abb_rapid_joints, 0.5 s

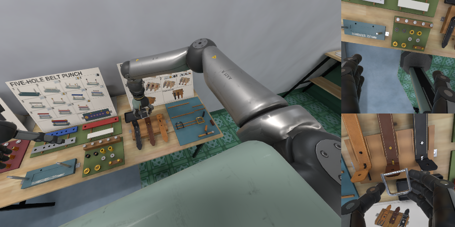R joints 94 8 -111 74 -70 10 75, 578 -29 121, -1 2 -100, 15 99 1, 46, tips 0 -33 145, 23 27 147, 0 31 146, -23 24 146. L joints 153 61 -136 128 -83 28 -123, 399 340 346, 0 0 -100, 0 -100 0, 126, tips 0 76 145, 23 -74 147, 0 -74 147, -23 -74 147. Torso joints 790. Base. Head -22 54. Camera 123 -25 707, 54 -22 -81, -37 -93 0
T_ROB_R: MoveAbsJ [94.0,8.2,-111.2,74.2,-70.3,9.9,75.4], vmax, fine, tool0;
T_ROB_R: g_MoveTo 46.3;
T_ROB_R: Set_thumb [0.0,-32.8,144.7];
T_ROB_R: Set_index [23.0,27.3,146.6];
T_ROB_R: Set_middle [0.0,31.2,146.2];
T_ROB_R: Set_ring [-23.0,23.7,145.8];
T_ROB_L: MoveAbsJ [152.8,60.6,-136.0,127.8,-83.5,28.2,-123.1], vmax, fine, tool0;
T_ROB_L: g_MoveTo 126.1;
T_ROB_L: Set_thumb [0.0,75.7,144.9];
T_ROB_L: Set_index [23.0,-74.0,146.6];
T_ROB_L: Set_middle [0.0,-74.0,146.6];
T_ROB_L: Set_ring [-23.0,-74.0,146.6];
Set_torso [790.0];
Set_base [0.0,0.0,0.0];
Set_head [-22.0,54.0];

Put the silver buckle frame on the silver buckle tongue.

T_ROB_R: MoveAbsJ [91.2,-3.8,-111.1,61.4,-70.7,11.5,75.3], vmax, fine, tool0;
T_ROB_R: g_MoveTo 31.7;
T_ROB_R: Set_thumb [0.0,-24.8,143.1];
T_ROB_R: Set_index [23.0,22.3,145.6];
T_ROB_R: Set_middle [0.0,27.2,145.5];
T_ROB_R: Set_ring [-23.0,21.8,145.5];
T_ROB_L: MoveAbsJ [152.7,60.4,-135.8,127.8,-83.4,28.3,-122.8], vmax, fine, tool0;
Set_head [-21.8,54.1];
